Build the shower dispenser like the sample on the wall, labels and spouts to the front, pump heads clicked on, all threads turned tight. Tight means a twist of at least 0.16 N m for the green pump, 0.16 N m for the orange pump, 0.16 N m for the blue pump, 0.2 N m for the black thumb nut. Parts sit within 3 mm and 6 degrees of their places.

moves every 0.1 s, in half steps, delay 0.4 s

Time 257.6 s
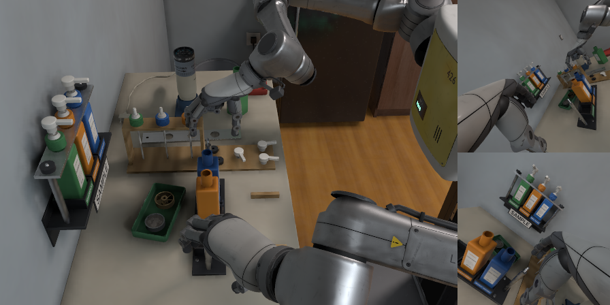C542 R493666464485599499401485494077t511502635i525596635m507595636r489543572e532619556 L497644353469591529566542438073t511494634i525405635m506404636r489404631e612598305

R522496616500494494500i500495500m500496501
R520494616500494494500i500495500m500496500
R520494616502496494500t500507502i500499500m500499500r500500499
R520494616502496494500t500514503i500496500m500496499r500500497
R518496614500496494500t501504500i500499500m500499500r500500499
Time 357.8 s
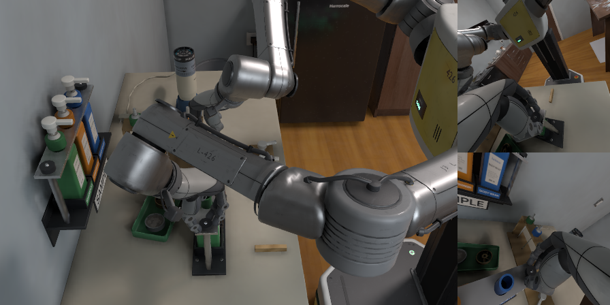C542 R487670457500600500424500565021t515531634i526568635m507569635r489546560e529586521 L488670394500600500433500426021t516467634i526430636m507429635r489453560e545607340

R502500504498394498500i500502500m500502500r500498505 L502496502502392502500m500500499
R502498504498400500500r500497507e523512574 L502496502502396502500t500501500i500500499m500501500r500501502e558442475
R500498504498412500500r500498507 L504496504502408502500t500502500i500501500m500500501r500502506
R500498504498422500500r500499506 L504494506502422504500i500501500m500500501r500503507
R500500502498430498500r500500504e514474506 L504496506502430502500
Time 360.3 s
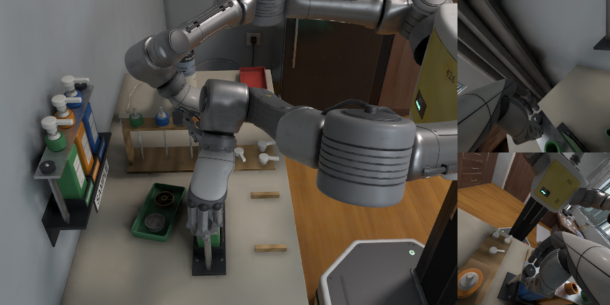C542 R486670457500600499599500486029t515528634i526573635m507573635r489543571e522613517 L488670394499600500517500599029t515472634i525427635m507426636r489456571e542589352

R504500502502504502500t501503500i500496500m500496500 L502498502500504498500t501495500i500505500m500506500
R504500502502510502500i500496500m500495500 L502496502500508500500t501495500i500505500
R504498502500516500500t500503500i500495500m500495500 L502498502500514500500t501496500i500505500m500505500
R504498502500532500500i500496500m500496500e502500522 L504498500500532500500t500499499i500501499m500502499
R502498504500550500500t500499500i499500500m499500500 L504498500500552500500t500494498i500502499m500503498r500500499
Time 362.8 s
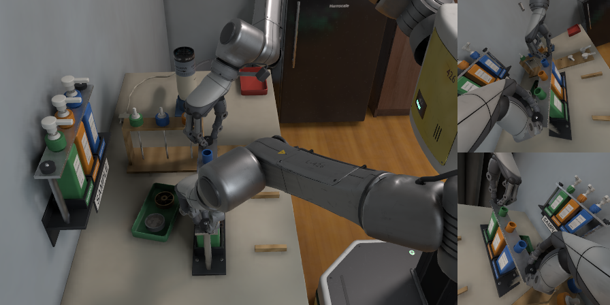C542 R487670458501600500413500451017t516535633i526568636m507568635r489547560e537586549 L489670394499600499546499411017t516466633i526433635m507433635r489454560e567594322

R502498500502610500500t500512496 L502500500500610498500t499489497
R504498500502610500500t500513496i499493498e484494390 L502498502498610498500t499489497
R504498500502598498500t501513496 L502498502498596498500t499490497
R504498500504578498500t501513496e493502420 L502498500498578498500t499489497e447510569
R504498500504550498500t501514496e499498444 L502498500498550498500t499489497
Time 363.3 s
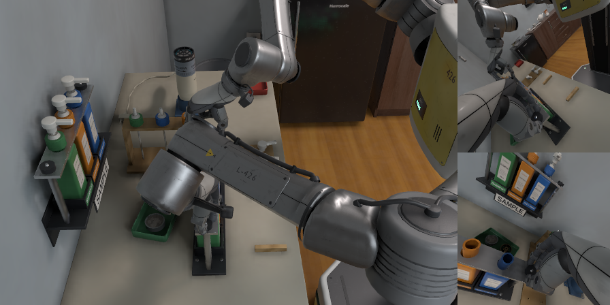C542 R487670457500600498412501548017t516533633i526566635m507566635r489547560e531584529 L488670394498600501450500413016t516465634i526432635m507432635r489454560e551607332

Rt501513496i498494498 L502498500498522498500t499489497
Rt501513496m499495498 Lt499489497
R504498500500502500500t501513496 Lt499489497
Rt501513496 Lt499489497
Rt501513497 Lt499489497
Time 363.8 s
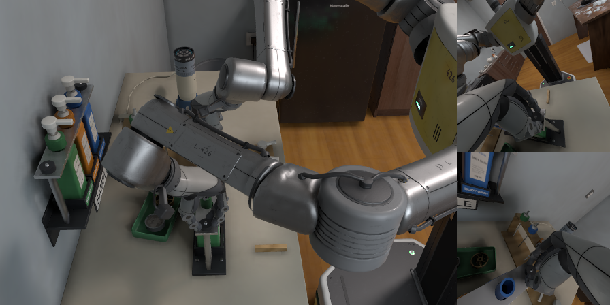C542 R487670457500600499444501583017t516533633i526566635m507566635r489547560e530583513 L488670394499600501415500447017t516465634i526433635m507432635r489454560e541609345

Rt500512497 Lt499490497
R504498502500494500500t500506499i499497499m500497499 L502498500498496500500t500495499i499503499m500504499e496496508
R504498502500486500500t500500499i500499500m500499500 L502498500500492500500t500501500i500499500m500500501
R504496502500470500500t500499500i500501500m500501500 L504496500500484500500m500499500
R502496502500450500500 L504496500500474498500t500501500
R502496502500426500500t500499500i500501500m500501500e505498560 L502496500500460498500t500501500i500499500m500499499
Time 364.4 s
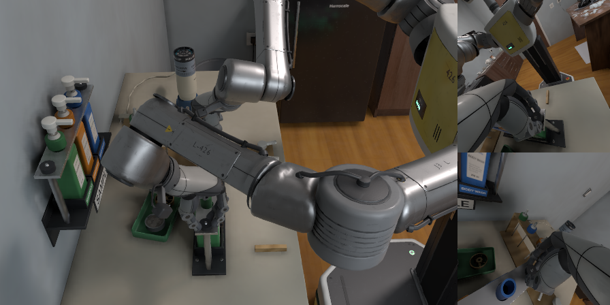C542 R487670457500600499445500583017t516534634i526567635m506567635r489547560e530583513 L488670394500600501415500447017t516465634i526432635m507432635r489454560e541609345

R502496502500404502500t500499500i500501500m500501500 L502496502502448498500t500502500m500499499
R502498502500392502500t500497500i500503500m500503500e513508602 L504496502502440500500t499504500i500496500m500497500e531492462
R502498504498388502500 L504496502502440500500i500496500m500497500
R502500506498386502500t500499500i500501500e522524608 L502496502502440500500i500497500m500498500r500501501
R502500506498386502500i500502500m500502500r500498504 L502498502504440500500t500501500i499500500r500502505
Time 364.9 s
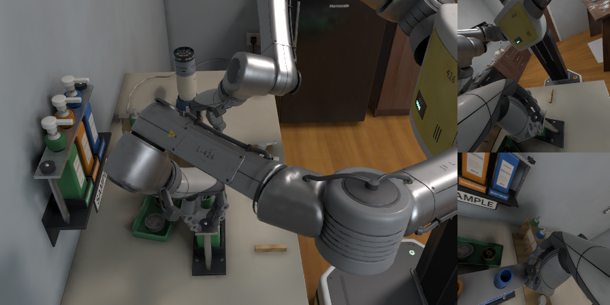C542 R487670457500600500414500552021t515531634i526569635m506569636r489547560e531582525 L488670394500600500429500429021t516467634i526430636m506429636r489454560e545607340

R502500504498390500500t500499500m501502500r500497507e525508570 L504498502504440500500t500501500r500501506e539482465
R502498504496396500500r500497507 L504498502504444500500r500501506
R502498502496410500500r500499506e518450486 L504496502502452500500t500501500r500501506
R500496502496434500500t500499501r500500504 L504498500502464500500
R496492502496456502500e511438444 L504498500502476500500r500500503
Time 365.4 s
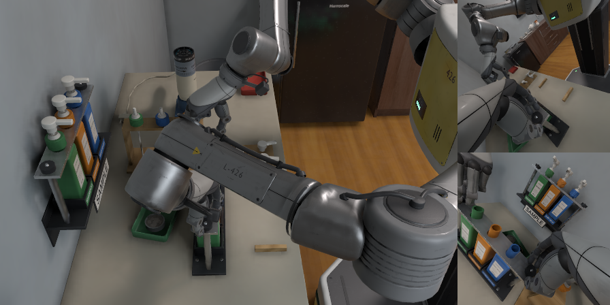C542 R487670457499600500410499456027t515529634i526572635m506572636r489545563e537585549 L488670394500600502475502403028t515471634i526426636m506426635r489455563e555604329

R496496502498466502500e498486476 L504498500502480500500
R500500500500466500500r500500501 L502498504502482500500r500500501
R506500502500464498500 L502498504500482500500
R504500506500460500500 L502498504500480502500
R502498504500440500500e468608528 L504496502500468502500
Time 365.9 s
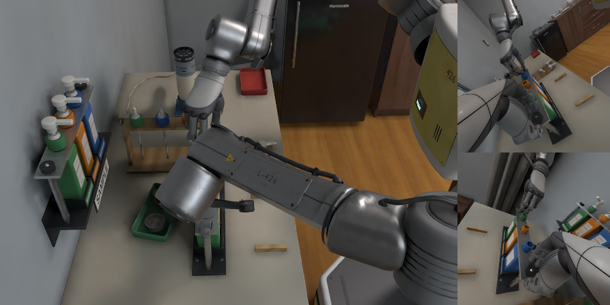C542 R487670458499600497454497411029t515528634i526573635m507573636r489544570e541573543 L488670394500600503509503400029t515472634i525427636m506426635r489456571e562600324

R504498500498416500500 L504498500500456502500
R504498500498398498500 L502498498502446500500e524462496
R502500502498390498500 L502500500502442502500
R502502500498408498500 L504500502502452502500
R502506500500436498500 L506504504502468502500
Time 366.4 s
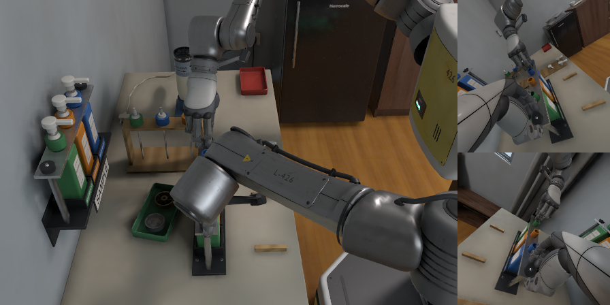C542 R487670458500600498495498400029t515528635i526573635m507573636r489544571e534597552 L489670394499600503531503405029t515472634i525427636m506426635r489456571e566596322

R502506500502466498500 L504502502500484502500
L504500502500494500500
hold
R502498504500500502500
hold
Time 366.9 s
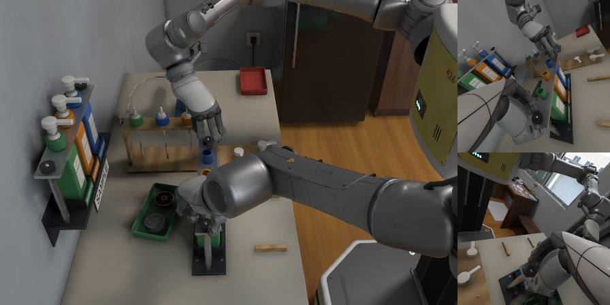C542 R487671458504600496566495425029t515528635i526573635m507573636r489544571e526613538 L488671394496600503566505425029t515472634i525427636m506426635r489456571e571589322

hold
R500498502500502500500t500502500i500499500m500499500 L502498504i500501500m500501500
R500498502500504500500t501505500i500496500m500495500 L502498506500502502500t500497500i500505500m500504500
R500498502500506500500t501506500i500495500m500495500 L502498506500506502500t501496500i500506500m500505500
R502498502500506500500t500501500i500495500m500494500 L504498504500508500500i500506500m500505500
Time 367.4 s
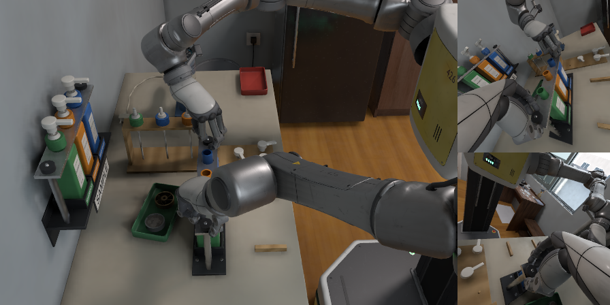C542 R487671458504600496567495425029t515528635i526573635m507573636r489544571e525613538 L489671394497600504566505425029t515472634i525427636m506426635r489456571e571589322

R504498502500512500500t500503499i500499500m500499499 L502498502500512500500t501497501m500505500
R504498502500520500500t501512497i499496499m500495498r500500499e506492516 L502498500500520500500t500495499i500504499m500502499
R502498502500542502500t503525492i498490496m499490495r500500497 L500500500498540500500t501484495i499508497m500506497r500500497e478540500
R502498502500564502500t504535485i497484494m499483492 L500500500498562500500t502475490i498514494m500510494
R504498502498576500500t504536484i497483493m499483492r500500497e529456558 L502498502500578500500t503470487i497517493m500513494r500500497
